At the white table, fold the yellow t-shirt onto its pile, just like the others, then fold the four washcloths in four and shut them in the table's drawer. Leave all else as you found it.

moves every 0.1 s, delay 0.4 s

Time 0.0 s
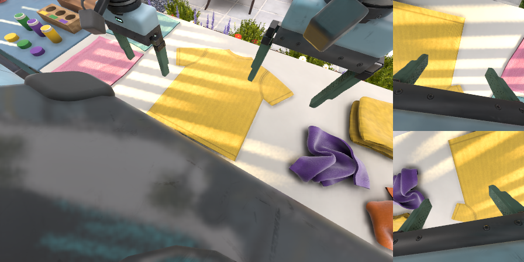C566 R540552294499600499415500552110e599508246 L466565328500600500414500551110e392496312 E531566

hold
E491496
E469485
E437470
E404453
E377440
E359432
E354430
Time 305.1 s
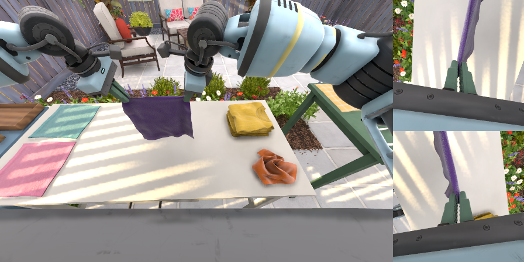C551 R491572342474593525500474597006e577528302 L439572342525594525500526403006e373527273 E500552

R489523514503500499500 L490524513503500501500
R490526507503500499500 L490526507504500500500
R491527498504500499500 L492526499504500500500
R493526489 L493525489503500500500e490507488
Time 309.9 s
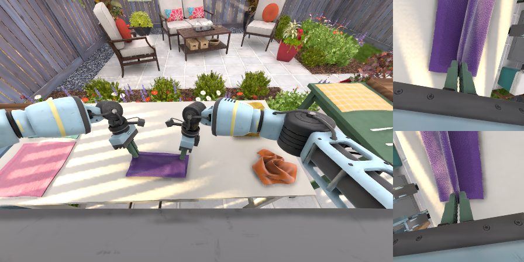C552 R484634319474591467505535593006e565568301 L433634321523591465495465406005e381552283 E500552

R500504501 L500504501
hold
hold
hold
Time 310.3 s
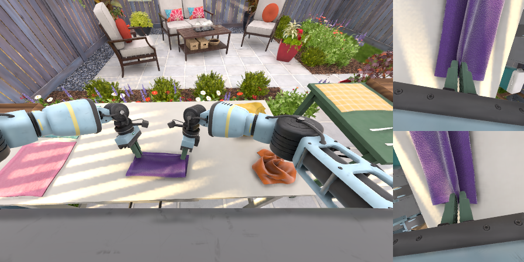C551 R484640321474590465504537593006e562571300 L433639323523590462495462407005e385555285 E500552

hold
hold
R501499500
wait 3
R500503501 L499504500
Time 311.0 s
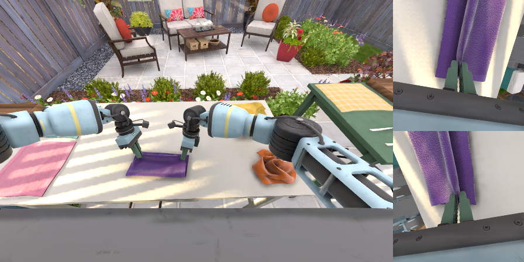C551 R484640321474590465505537593006e562571300 L433639323523590463495463407005e385555285 E500552

R500506501500500500510 L499506501500500500510
R501505501500500500503 L500504501500500500503
R501501502500500500510 L500501502500500500509
R500499503 L501499503
R500498503500500500513 L501499503500500500516
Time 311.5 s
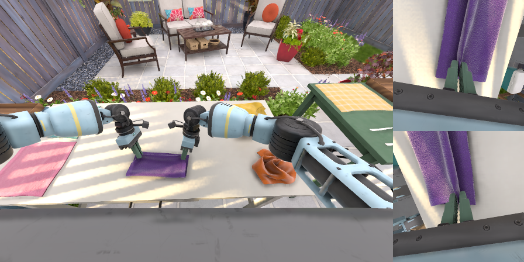C551 R484641321474590465505537593008e561572300 L433641324523590463495463407009e385556286 E500552

R500498504 L500498504
R500497505500500500510 L500498504500500500510
R500497505 L501497505
R500497505 L501497506
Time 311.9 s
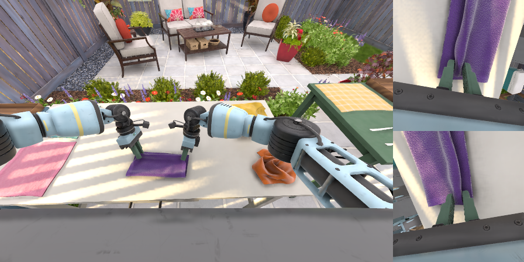C551 R485641322474590465505537593028e561572300 L433641325523590463495463407028e386556286 E500552

hold
R500499501
hold
hold
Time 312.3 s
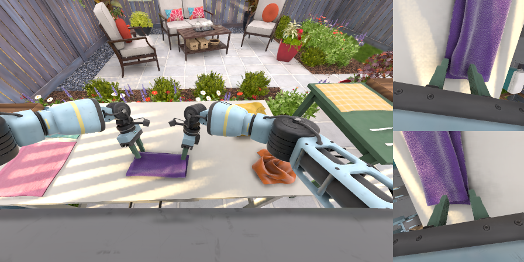C551 R485640324474590465505537593038e560571300 L433639327523590463495463407038e387556287 E500552

R500494502 L500493502500500500503
R500486503501500500505 L500485504501500500506
R500479504502500500500 L500478505502500500500
R501476504503500500500 L500477504503499500500
R505477504504500499500 L502481502503494502500
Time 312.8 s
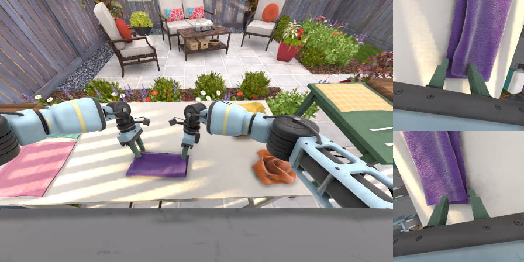C551 R485639325474590465505537593038e560570300 L433638327523590463495463407040e387556287 E500552

R510480502505500498500 L505487500503488503500
R516482500505500498500 L509490499503484503500e491488494
R524482501505499498500 L512491498504483503500
R532484501505499499500 L515491496504483504500
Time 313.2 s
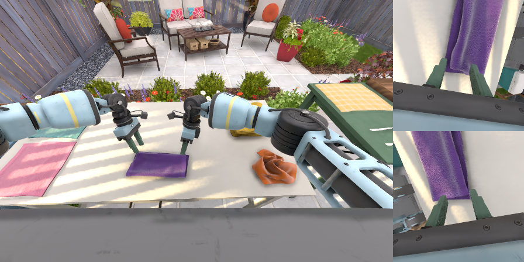C551 R486629327474592469505533594043e563565302 L434629329523592467499466406044e384551286 E500552

R537484501505500499503 L517492494503483504500
R541486501505500498500e539484494 L519494493503483503500
R543487500505499498500 L521495493503484503500
R546488500505499498500 L522495493503484503500
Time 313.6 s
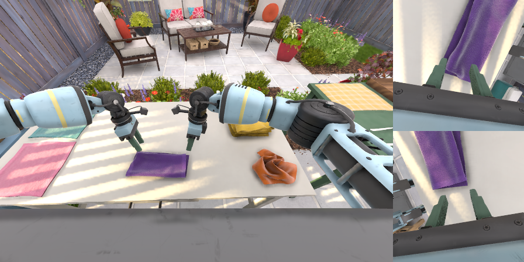C551 R496621327477594477505525597043e575559302 L439625328525594478524472407044e381546283 E500552

R547489501505500498500 L523496493504483503503
R546490502505500498500 L523497493504483504500
R545492501504500498500 L522498493503483504500e511491509
R544493501504499498500 L522499494502483504500e514491511
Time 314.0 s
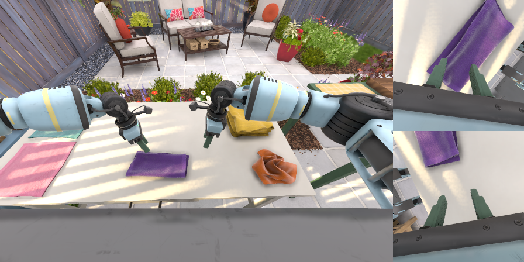C551 R515615327480597484505517598046e593553299 L448623325524596489548478415044e381543283 E500552

R542494501504499498500 L522500494501483504500e516493512
R541495502503500498500 L524501493500483505500
R542496502502500498500 L526502492499484505500
R544496503501500498500 L529503492499484505500
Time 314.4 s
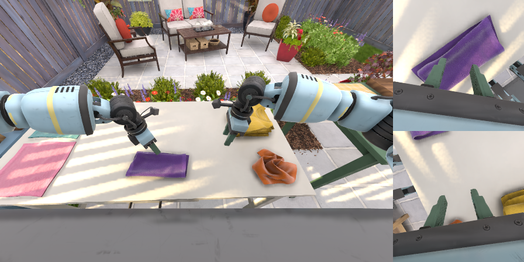C551 R534611327482598491505510599046e608549291 L457622322520598499569486429047e385539287 E500552

R545497503501500497500e522493479 L530503491499483506500
R545497503502500497500e521493479 L529504491499483506500
R545497503502500498500e520495478 L528505492499483505500
R544498502501500498500 L526507493499483505500
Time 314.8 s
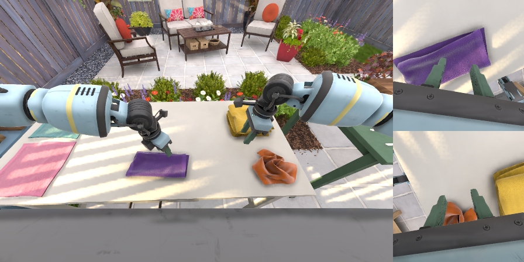C551 R553609328485599495505506600046e620548282 L469622319512599502585491448047e396538294 E500552

R542496503502500498500 L523505494499484505500
R539499503502500497500 L517508495498484505500e529502508
R537500502502500497500 L512509497499484505500
R533501501 L506513498499489504500
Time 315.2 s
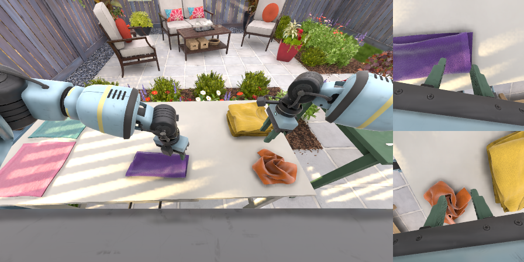C551 R572608329488599498505503600046e628545272 L481624316503600503596498472047e411539300 E500552

R529502500 L503518499500495502500
R521503500 L501518500500498500500
R514503501 L500515499
L499509500
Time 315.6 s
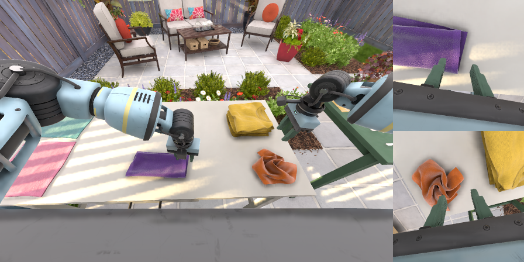C551 R588608330491600500505500600046e633545265 L487629314495600500600505493047e421541303 E500552

R502500500
hold
hold
hold
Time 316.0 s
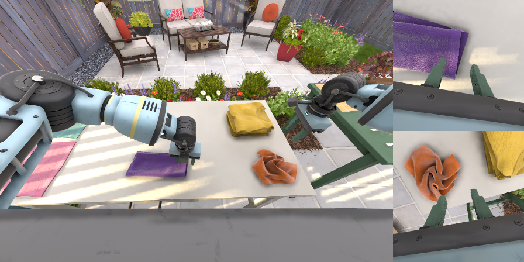C551 R595609330491600500505500600046e635545262 L487635314495600500600505495047e422545303 E500552

hold
R499500500
hold
R499500500
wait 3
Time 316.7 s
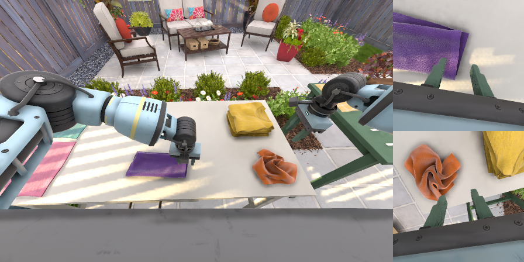C551 R595609330491600500505500600046e635545262 L487635314495600500600505494047e422545303 E500552

L500505500500500501500
L499510499
L498513499500500501500
L498514500
L499514500500500501500
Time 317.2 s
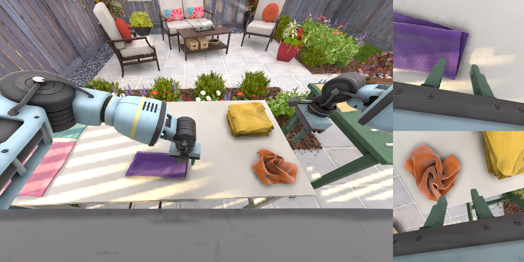C551 R595609330491600500505500600046e635545262 L487636314495600500600505494047e423545303 E500552

L500513499
L500509500
L500506501
hold
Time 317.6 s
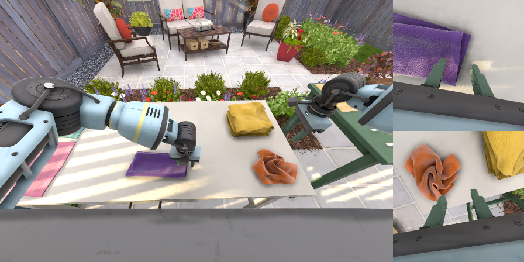C551 R595609330491600500505500600046e635545262 L486642314493600500600507495047e424549303 E500552

hold
hold
hold
L498503500500500499494
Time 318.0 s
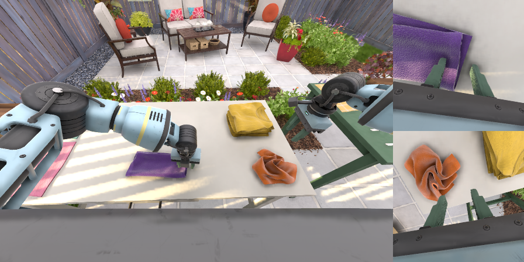C551 R595609330491600500505500600046e635545262 L486644314493600500600507495047e425551303 E500552

L495503500
L495503500500500499494
L494503500
L495503500500500500494
L494504500
L495504500500500499494
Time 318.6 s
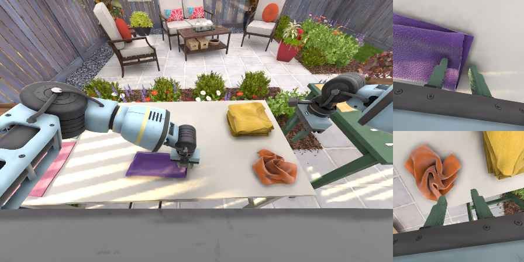C551 R595609330491600500505500600046e635545262 L485644314493600500600507495036e424550303 E500552

L495504500
L495504500500500500494
L494505500
L497505500499500500494
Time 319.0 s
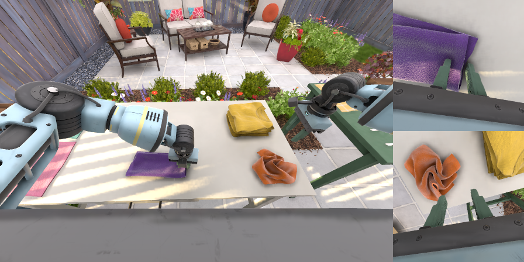C551 R595609330491600500505500600046e635545262 L483644314493600501600507495025e422550303 E500552

hold
L499505500500500499495
hold
hold
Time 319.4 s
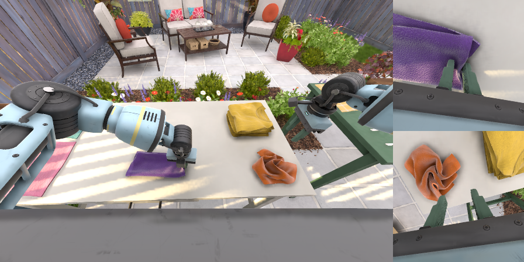C551 R595609330491600500505500600046e635545262 L482644314493600501600507495014e421550303 E500552

hold
L499505499499500500496
hold
hold
